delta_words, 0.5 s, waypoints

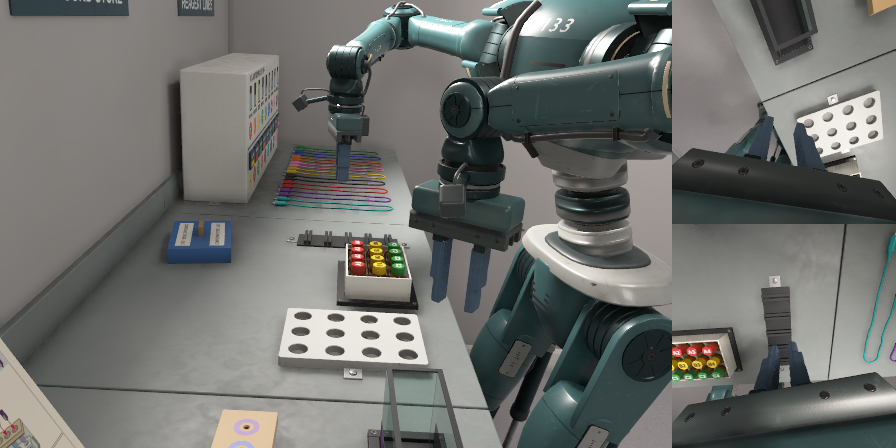R 26 288 1146, 1 100 1, -15 -1 99, 13. L 149 289 620, 0 100 0, -81 0 59, 30. Base. Camera 426, 2 32 95, 100 -5 0

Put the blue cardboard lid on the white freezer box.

R right 0 tipaway 0 L right 0 B501500505
